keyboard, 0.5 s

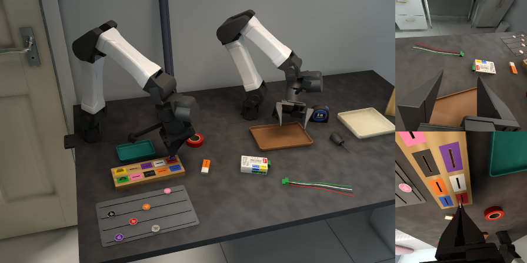R -58 800 923, 29 95 11, -35 0 94, 1. L 338 735 1009, -15 56 -82, -99 -2 17, 75. Camera 853, 2 61 79, 100 -3 0

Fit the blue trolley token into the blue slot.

R> d10 f3 s31 x1
